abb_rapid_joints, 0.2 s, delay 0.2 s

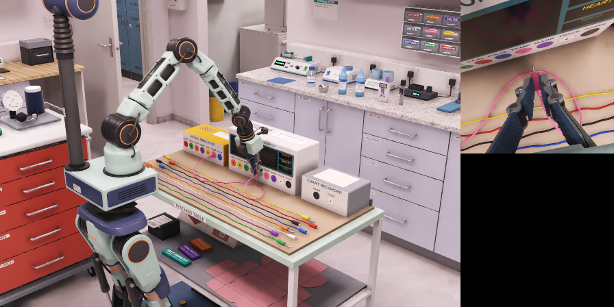R joints 3 42 -15 106 48 19 -57, 592 -117 99, 34 1 -94, 0 -100 0, 13. Torso joints 432. Base. Camera -983 -1633 1036, 64 68 -36, 73 -69 0
MoveAbsJ [2.7,41.9,-14.8,106.0,48.4,19.3,-56.5], vmax, fine, tool0;
g_MoveTo 12.5;
Set_torso [431.8];
Set_base [0.0,0.0,0.0];

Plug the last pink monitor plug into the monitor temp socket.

MoveAbsJ [1.9,46.3,-13.9,102.3,50.2,18.4,-56.2], vmax, fine, tool0;
g_MoveTo 0.0;
Set_base [0.2,0.0,0.0];
